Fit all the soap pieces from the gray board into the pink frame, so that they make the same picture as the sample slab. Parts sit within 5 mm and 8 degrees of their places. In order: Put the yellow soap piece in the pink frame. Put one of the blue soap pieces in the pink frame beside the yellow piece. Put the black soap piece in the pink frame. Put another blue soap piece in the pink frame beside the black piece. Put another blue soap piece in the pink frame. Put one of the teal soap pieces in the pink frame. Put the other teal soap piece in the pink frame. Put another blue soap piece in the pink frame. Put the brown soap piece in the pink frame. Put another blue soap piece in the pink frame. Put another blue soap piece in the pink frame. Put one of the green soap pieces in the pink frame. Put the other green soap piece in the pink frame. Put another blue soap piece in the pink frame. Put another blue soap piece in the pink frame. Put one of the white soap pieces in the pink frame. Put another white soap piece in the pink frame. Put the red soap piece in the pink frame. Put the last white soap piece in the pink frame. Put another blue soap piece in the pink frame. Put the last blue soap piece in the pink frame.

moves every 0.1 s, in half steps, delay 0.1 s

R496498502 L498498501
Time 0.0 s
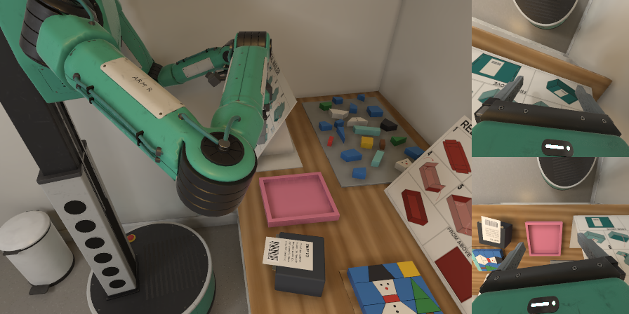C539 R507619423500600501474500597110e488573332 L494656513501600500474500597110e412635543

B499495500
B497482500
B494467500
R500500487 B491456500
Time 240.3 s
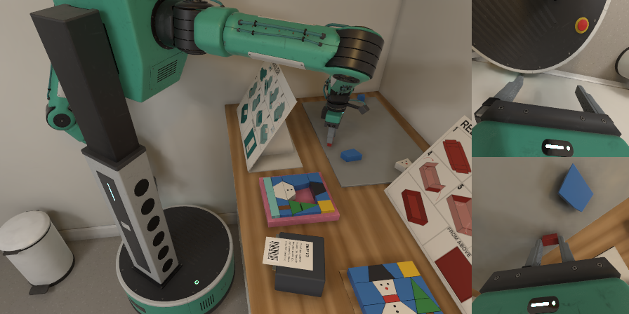C539 R580676485500600500457500410032e559567412 L372785533500600500401500489110e326652510

hold
R497498499500500500493
R497498499500500500504
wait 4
R498466501
R497440499
R495448491
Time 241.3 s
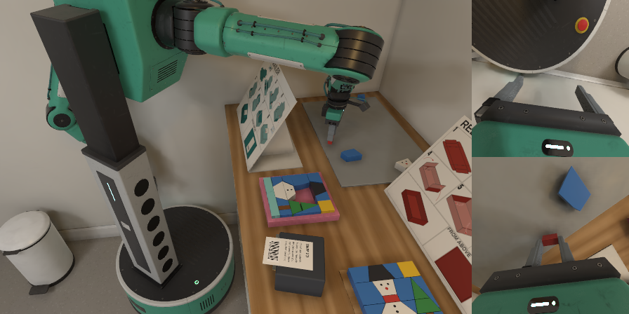C539 R581670485500600500457500410033e557566409 L372785533500600500401500489110e326652510

R492470481500498500500
R489470458500492500500
R482464432500488500500
R472472404500484500500e431492412 Le500500500
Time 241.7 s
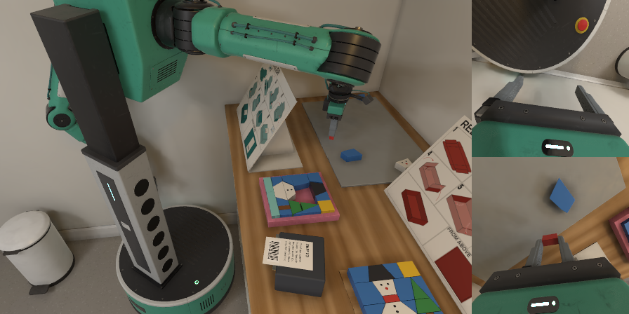C539 R579663476500600500462500408033e550564399 L372785533500600499401500489110e326652510

R462488386500480500500e417492408
R453496382501476502500e408486413
R445498384500476500500e407474423
R435498390500476500500e402470430
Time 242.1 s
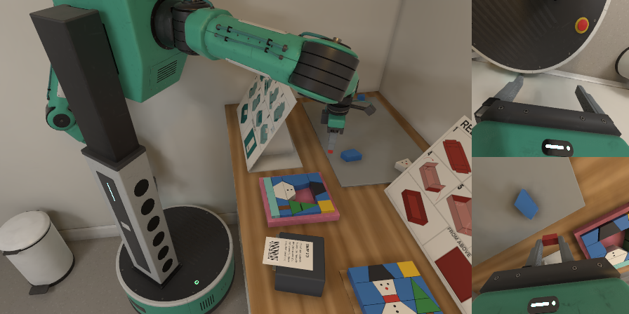C539 R569662451500600500478500403033e531561380 L372785532500600500401500489110e326652510

R425498397500474500500e399466438
R415498403500474500500e394464445
R410500412498476501500e400460456
R417506429498478501500e419464471
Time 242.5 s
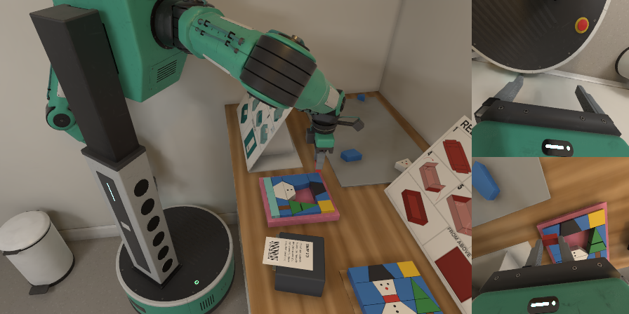C539 R552662430501600500497500400033e508553368 L372785532500600500401500489110e326652510

R432514448500482500500e441474483
R453520466500488500500
R470520482501492502500
R485516492
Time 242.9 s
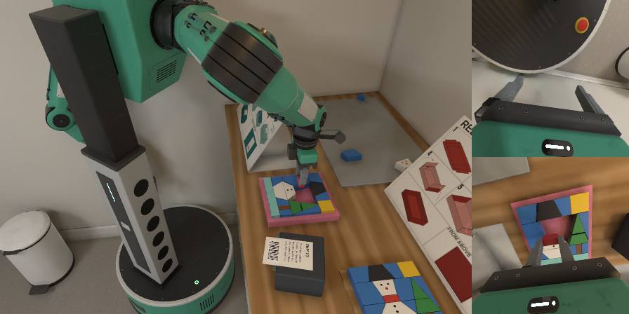C539 R541665422501600500506500400033e500549365 L372785532500600500401500489110e326652510

R491514496498498501500
R496508500
hold
hold
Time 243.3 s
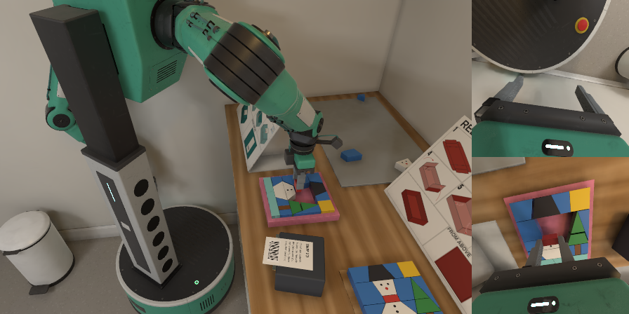C539 R540668421500600500508500400033e501549365 L372785532500600500401500489110e326652510

hold
hold
hold
hold
R500498504
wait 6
R498502501
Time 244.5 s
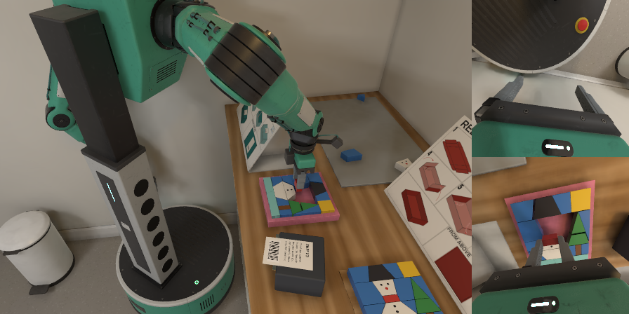C539 R540668421500600500508500400033e501550366 L372785532500600500401500489110e326652510

R500504500
R500506500
R498510501
R498516501
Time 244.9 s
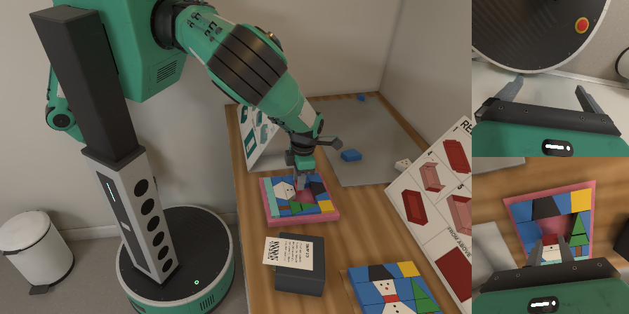C539 R540670421500600500508500400033e502551366 L372785532500600500401500489110e326652510

R498520501
R497518504
R496514505
R496508505e499512498
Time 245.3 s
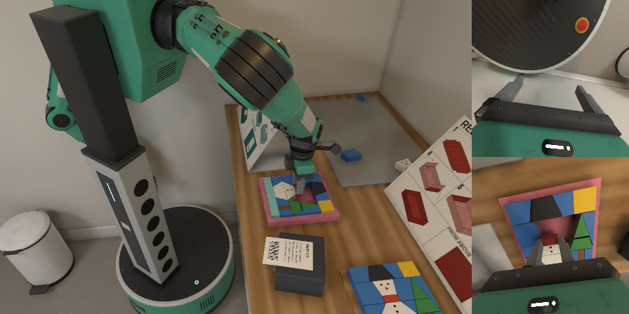C539 R540674421500600500508500400033e505553366 L372785532500600500401500489110e326652510

R497504504
R496500502
hold
hold
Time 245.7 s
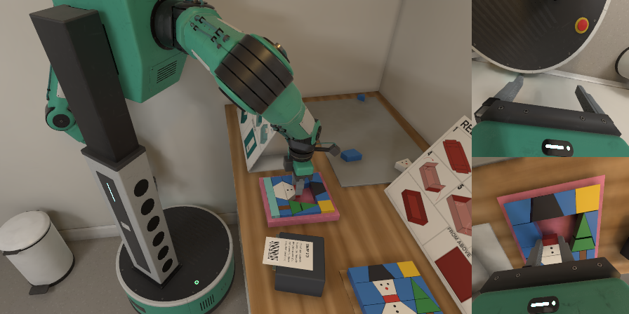C539 R539675421500600500508500400033e504554366 L372785532500600500401500489110e326652509

hold
hold
R499498503500500500510
R499498503500500500505
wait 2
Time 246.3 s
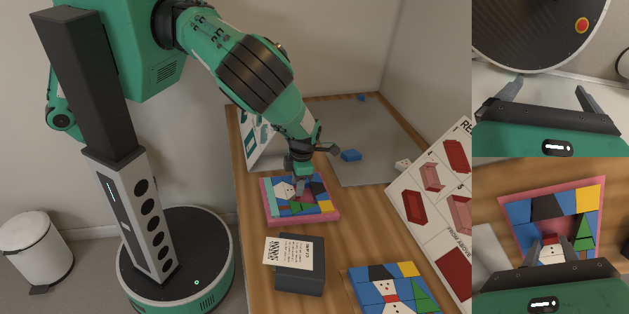C539 R540675421500600500508500400038e504554366 L372785532500600500401500489110e326652509

R498498501
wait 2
R498486501500500500507
R501474502
R506470503500498500500
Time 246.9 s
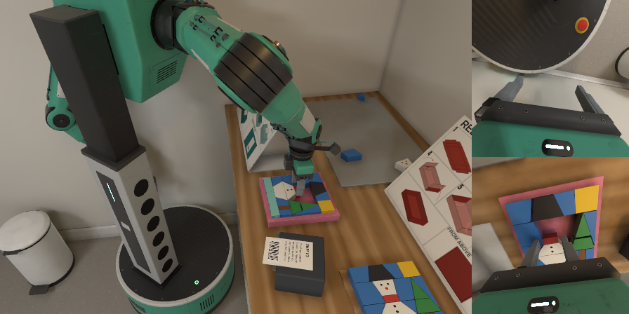C539 R540672421500600500508500400045e503552366 L372785532500600500401500489110e326652509

R518474509
R541484514500496500500
R569494523500494500500
R596500533500492500500e568526525
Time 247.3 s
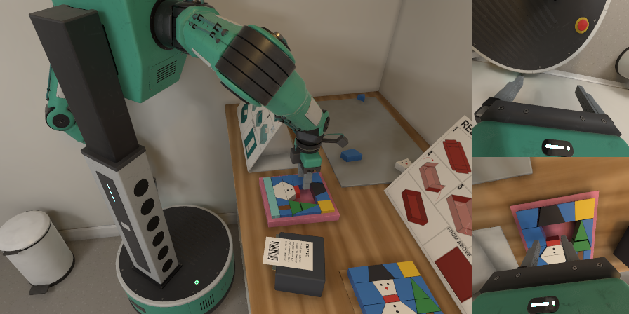C539 R548669424500600500511500401045e508552368 L372785532500600500401500489110e326652509

R616500540499490498500e579530533
R625498544499490498500e582532540
R625498547500490500500e584532548
R623496548500490500500e583528554
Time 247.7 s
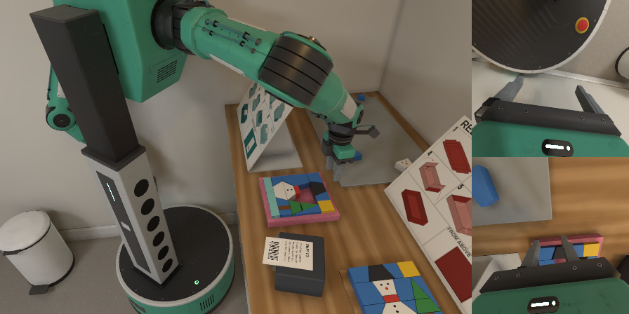C539 R575669433499600500518500402045e526559377 L372785532500600500401500489110e326652509

R624496545499490498500e582524561
R624498543499488498500e580520566
R625498540499488498500e578518574
R629496534499490498500e574514581
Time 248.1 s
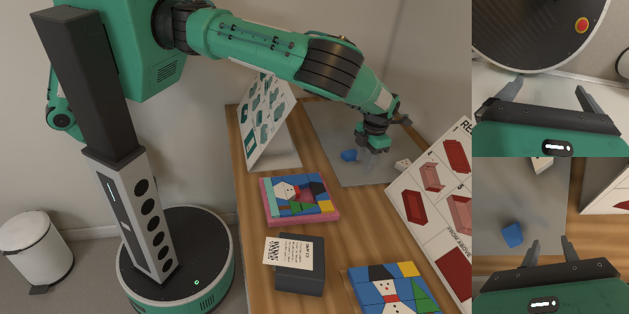C539 R599669441499600500526500403045e539563387 L372785533500600500401500489110e326652510

R625498527501490497500e569516583
R609498517501492497500
R585498507499494498500
R556502500499494498500
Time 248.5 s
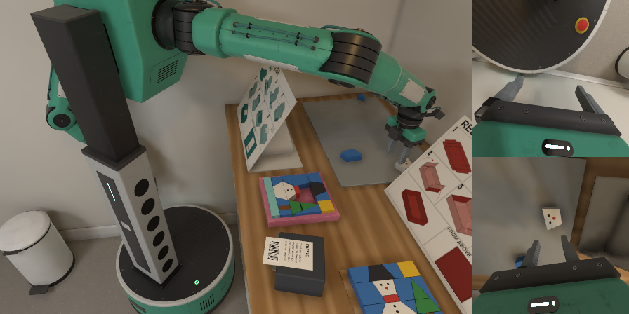C539 R625669447500600500532500405045e554566404 L372785533500600500401500489110e326652510

R535506497
R519510497
R507512496
R501506497
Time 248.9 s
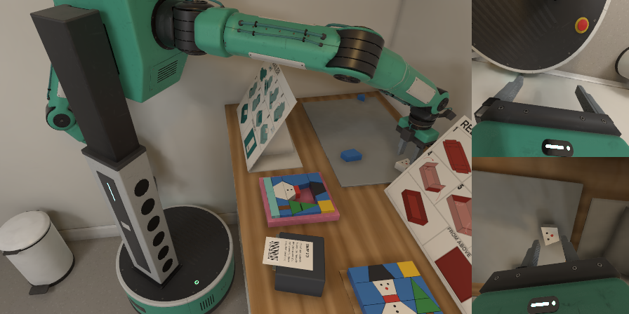C539 R632671447500600500534500406045e560568414 L372785533500600500401500489110e326652510

R497500499
hold
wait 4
R495496498
hold
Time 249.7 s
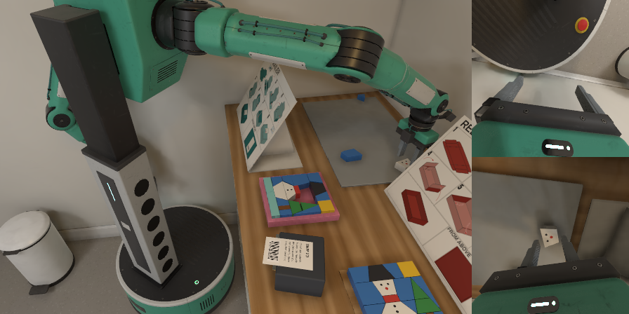C539 R632672447500600500534500406045e560568414 L372785533500600500401500489110e326652510

hold
hold
R499506498500498500500
R498516496
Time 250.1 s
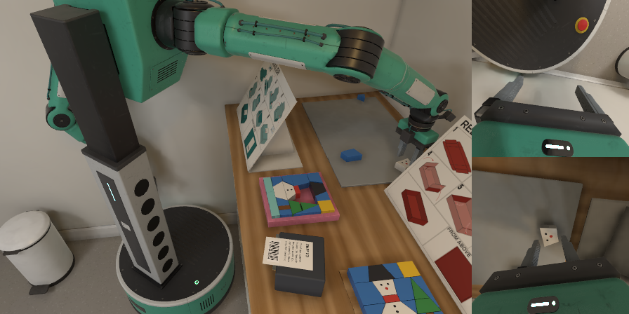C539 R632672447500600500534500406045e560568414 L372785533500600500401500489110e326652510

R496518497
R496514497
R497506499
hold
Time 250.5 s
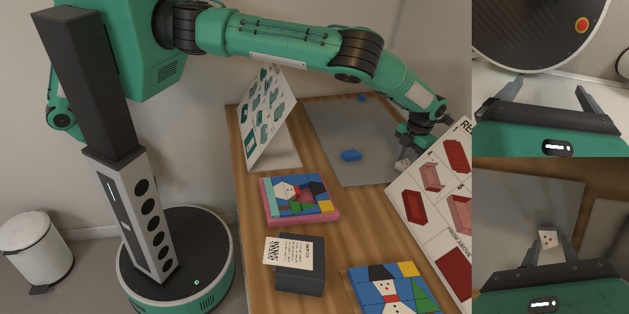C539 R632676446500600500535500406045e560569415 L372785533500600500401500489110e326652510

hold
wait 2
R497496499500500500484
hold
hold
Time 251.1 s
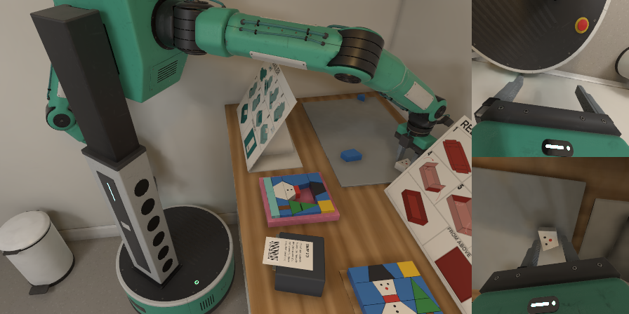C539 R632676446500600500535500406035e561569416 L372785533500600500401500489110e326652510

hold
hold
R497498499500500500493
R497498499500500500504
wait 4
R498466501
R496440500
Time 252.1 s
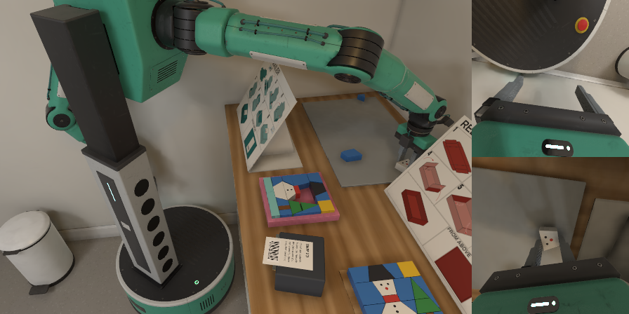C539 R632674446500600500535500406035e560568414 L372785533500600500401500489110e326652510

R488446502500502500500
R478470505500506500500
R456482512500514500500
R430488512500522500500
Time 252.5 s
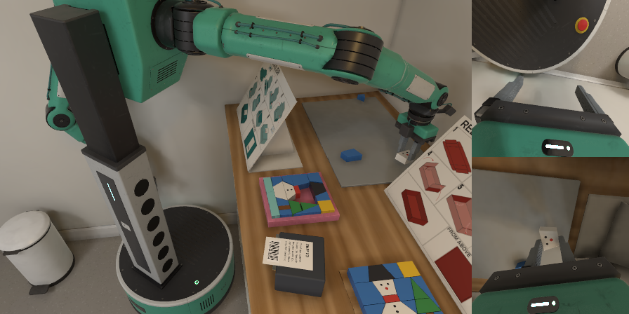C539 R629666447500600500532500405035e557567409 L372785533500600500401500489110e326652510

R399492510500534500500
R377494506500546500500e446494429 Le501500502
R368496498500554500500e439496428
R368498491503560501500e438494431
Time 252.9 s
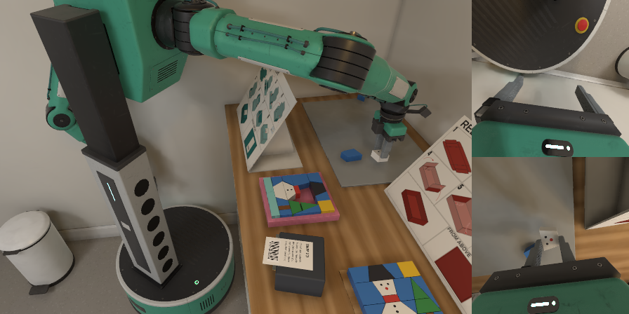C539 R603665449501600499498499400035e545564392 L372785533500600500401500489110e326652510

R371500478501566502500e434488435
R371500466500572500500e425486436
R375500456500578500500e419484437
R377498447501584502500e411482439
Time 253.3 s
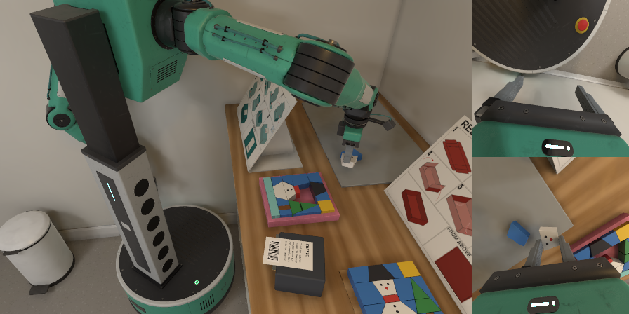C539 R579665443501600500455500411035e533562382 L372785533500600500401500489110e326652510

R382498440501590502500e405486444
R390500434500592500500e394486445
R409498439500584500500e400492456
R430498449498570501500e415500468
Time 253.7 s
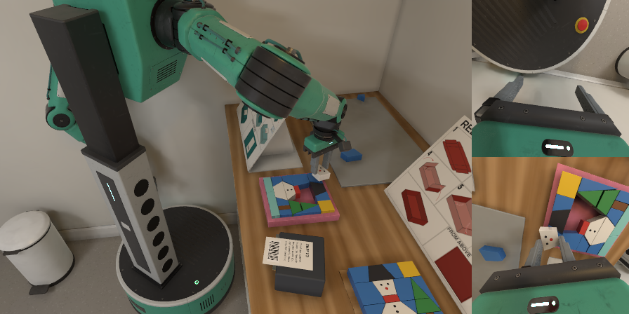C539 R553665429501600500407501464035e507559367 L372785532500600500401500489110e326652510

R454502464498550501500
R473508476500532500500
R487512489501516502500
R493512495498506501500
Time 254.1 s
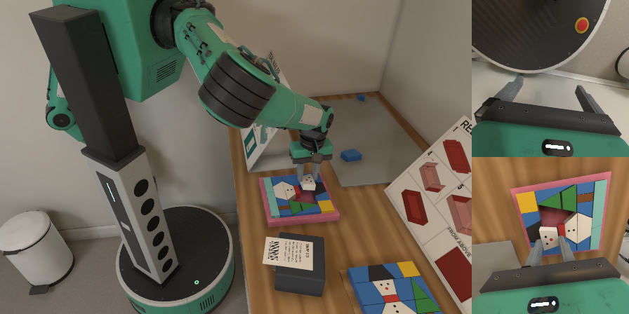C539 R546667422500600500400500491035e497559364 L372785532500600500401500489110e326652510

R496506500498502501500
hold
R499498503
hold
hold
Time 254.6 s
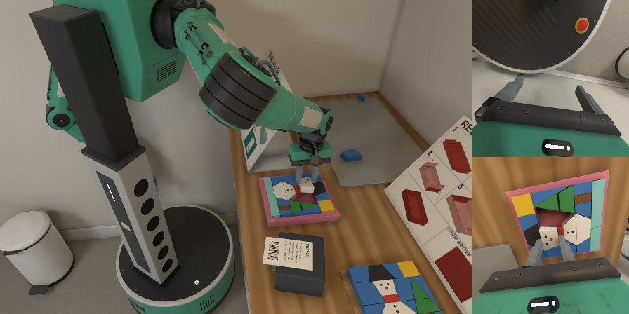C539 R546668422500600500400500492035e498560364 L372785532500600500401500489110e326652510

hold
hold
R499498503
hold
R501500502
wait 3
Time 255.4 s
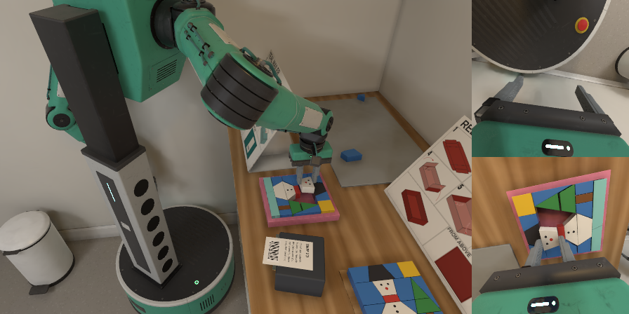C539 R546669422500600500400500492035e498560364 L372785532500600500401500489110e326652510

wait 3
R497500504
R497502504
R497504504
R499508503
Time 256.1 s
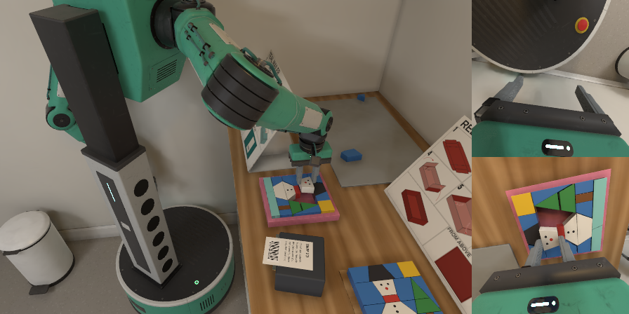C539 R546669423500600500400500492035e499560364 L372785532500600500401500489110e326652510

R499516503
R498520501
R499518503
R500512504
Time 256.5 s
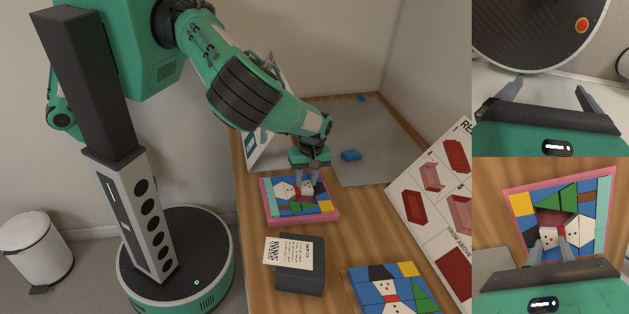C539 R546673423499600500400499492035e501562365 L372785532500600500401500489110e326652510

R500508504
R498504505
hold
R497498504502500499500
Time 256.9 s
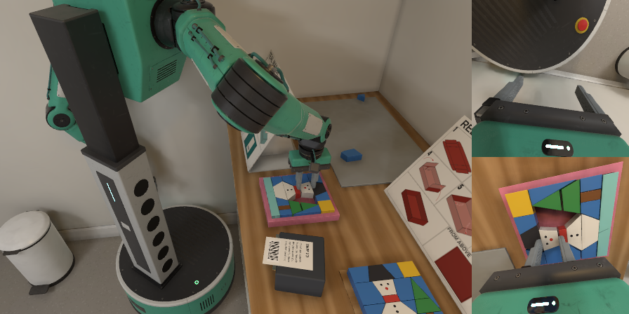C539 R546675423500600499400500492035e502563365 L372785532500600500401500489110e326652510

hold
hold
hold
R499498503500500500510
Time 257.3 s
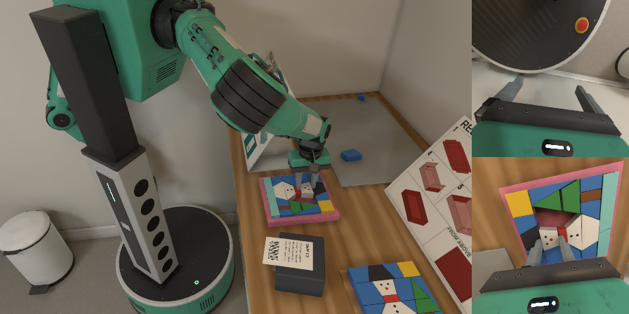C539 R546675423500600500400500492035e502563365 L372785532500600500401500489110e326652510

R499498503500500500506
hold
R499498503
hold
hold
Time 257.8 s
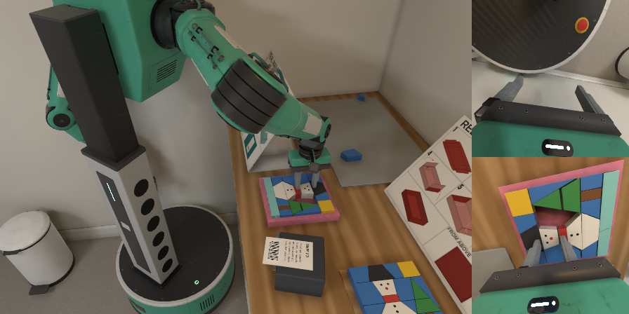C539 R546675424500600500400500492041e502563365 L372785533500600500401500489110e326652510

R498486501500500500519
R499474503
R504470507e489494497
R512474514500496500500
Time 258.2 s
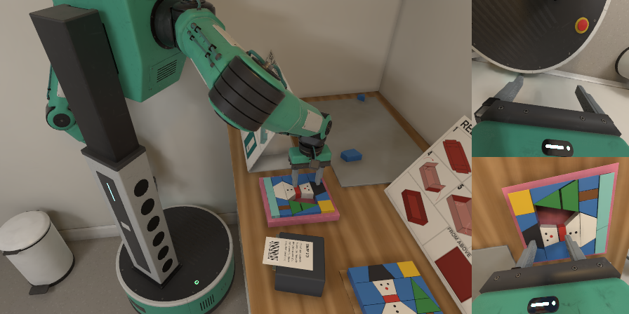C539 R547671424500600500400500492060e501561364 L372785532500600500401500489110e326652510

R530486527500492500500
R548496544500488500500
R571498562500482500500e582522536
R585498575500478500500e596520544
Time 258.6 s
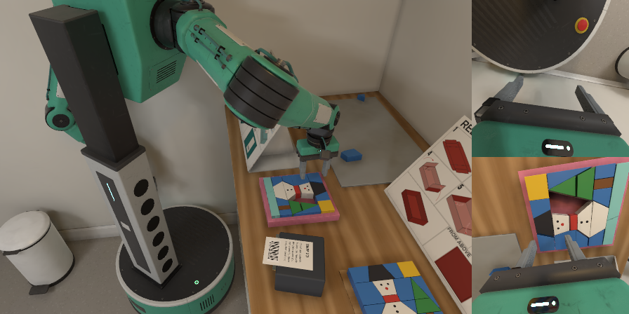C539 R557669433500600500402500483060e512564369 L372785532500600500401500489110e326652510

R590498581500478500500e605516557
R590498581500478500500e603514566
R590498581500476500500e596512571
R589498578500478500500e589508575
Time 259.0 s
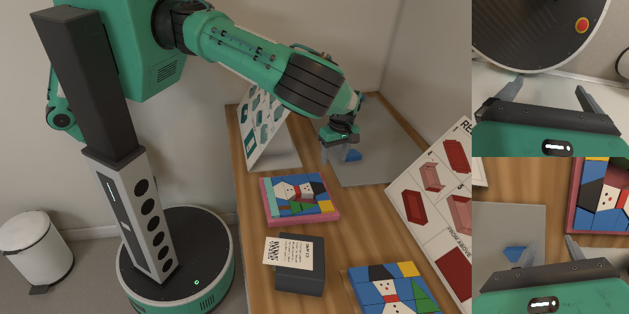C539 R575669448499600500405500468060e529566379 L372785533500600500401500489110e326652510

R576496566499482498500
R559498552501484497500
R539502536502488499500
R525506521
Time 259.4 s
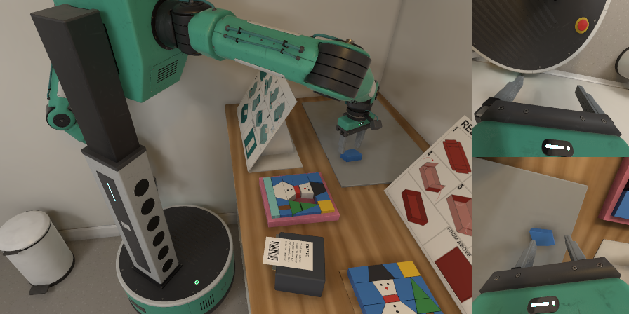C539 R591669462499600500411499455060e547567395 L372785533500600500401500489110e326652510

R512510510499498498500
R505512504499498498500
hold
hold
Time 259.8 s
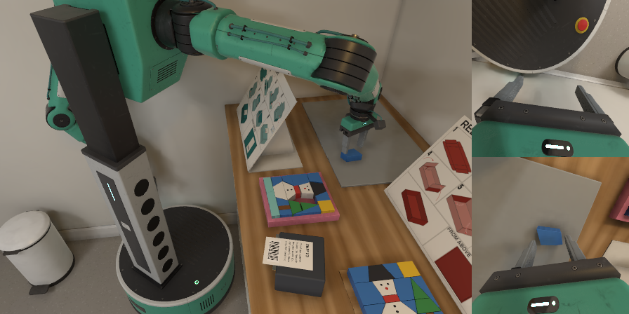C539 R593672464500600500411500454060e550566398 L372785533500600500401500489110e326652510

R497498499
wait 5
R496496497
hold
hold
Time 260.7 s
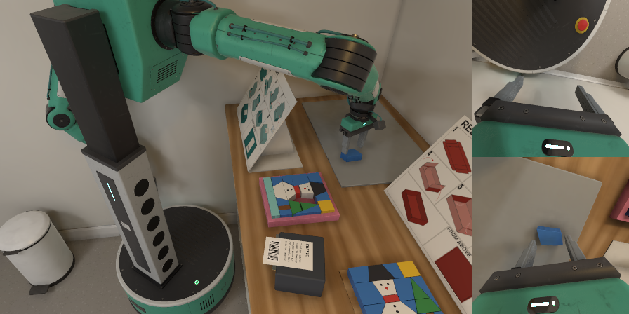C539 R593672463500600500411500454060e550566398 L372785533500600500401500489110e326652510

hold
R496508500
R496518500
R497518499
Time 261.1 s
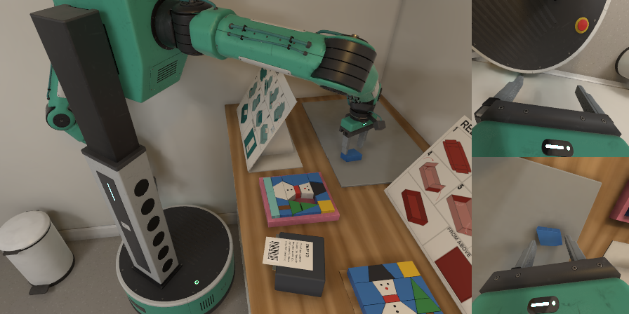C539 R593673463500600500411500454060e550566399 L372785533500600500401500489110e326652510

R497514499
R497508499
hold
hold
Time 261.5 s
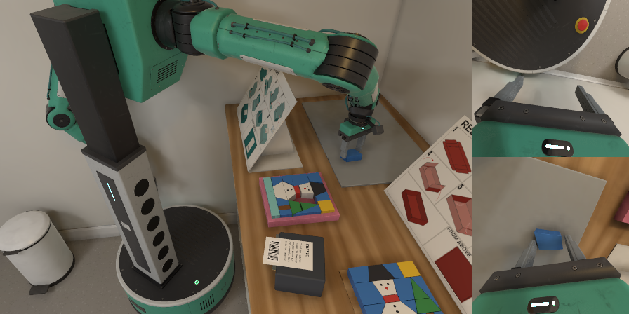C539 R593676463500600500411500454060e551566400 L372785533500600500401500489110e326652510

hold
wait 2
R501498502
hold
R498498501
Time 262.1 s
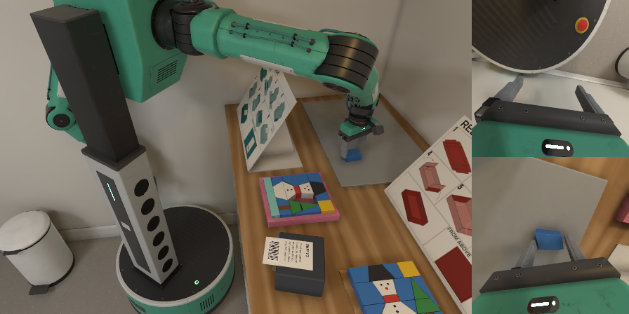C539 R593676463500600500411500454060e552566401 L372785533500600500401500489110e326652510

hold
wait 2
R497498499500500500485
hold
hold
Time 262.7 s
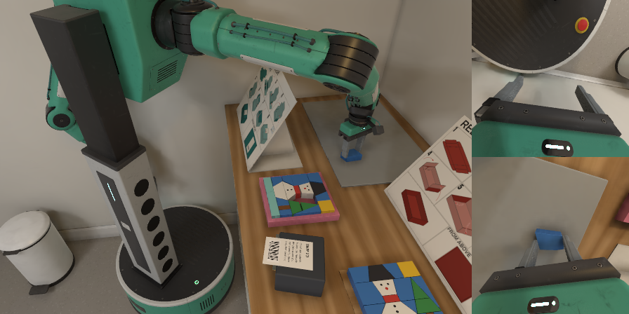C539 R593676463500600500411500454051e552566401 L372785533500600500401500489110e326652510

hold
R498498501500500500493
R498498501500500500504
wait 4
R497466499
R497440499
R492448493500502500500
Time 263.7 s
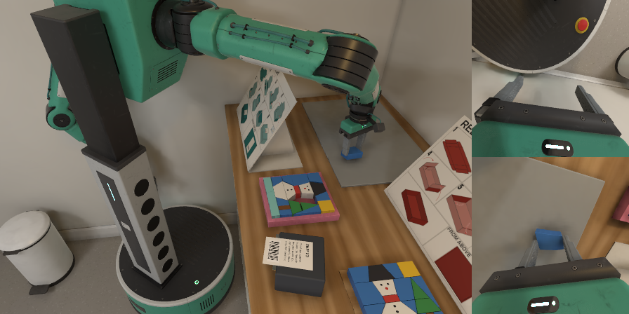C539 R593670463500600500411500454051e549566397 L372785533500600500401500489110e326652510

R485470488
R472484472500506500500
R456488455500510500500
R439492435500514500500
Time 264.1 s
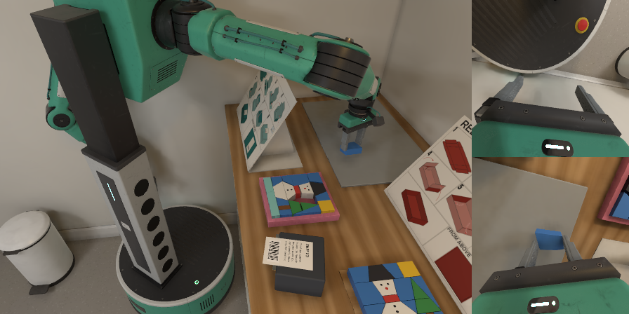C539 R589666459500600500410500457051e545566393 L372785533500600500401500489110e326652510

R424494420500518500500
R418496414500520500500e409492431
R419498416500518500500e406490434
R420500418500518500500e407482443
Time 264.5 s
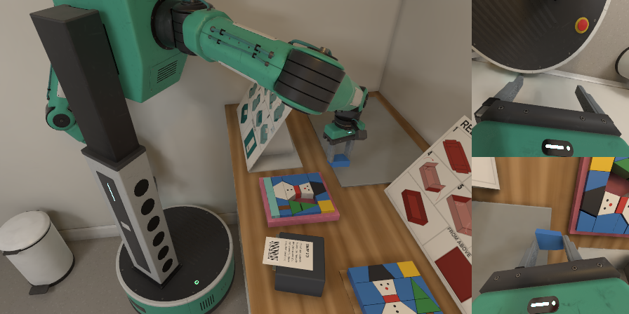C539 R571665440500600500404500471051e524563375 L372785532500600500401500489110e326652510

R420498418500518500500e403476449
R420498418500520500500e400478456
R423498419498518501500e401476462
R433498429500516500500e411478473
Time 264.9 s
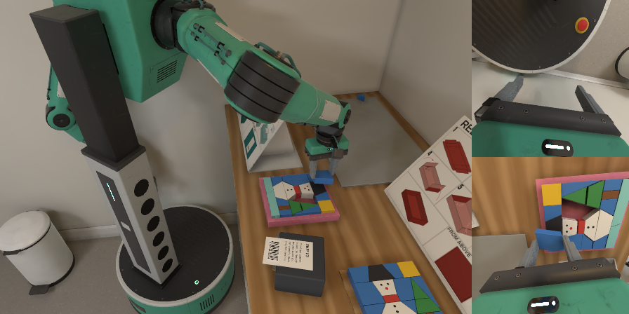C539 R556666424500600500401500483051e507560367 L372785532500600500401500489110e326652510

R446498445500512500500e441466486
R462502463500508500500e474466498
R477506478498506501500e496470502
R490512489e512484505
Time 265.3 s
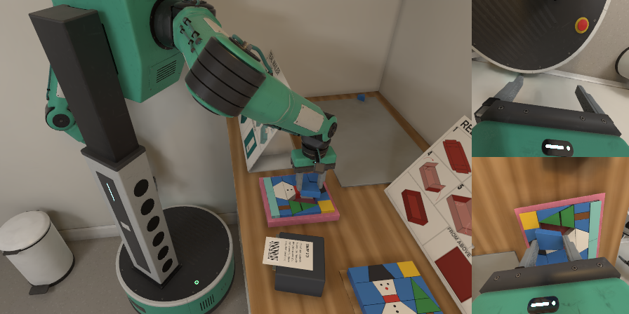C539 R546666413501600500400501491051e494553363 L372785532500600500401500489110e326652510

R495512496e520490508
R497506499e511492503
Re505494502
hold
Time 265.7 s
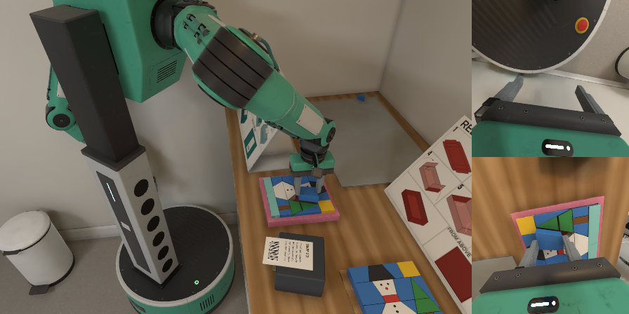C539 R545669412500600500400500492051e496550364 L372785532500600500401500489110e326652510

R498498501
hold
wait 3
R499498503
R500498504
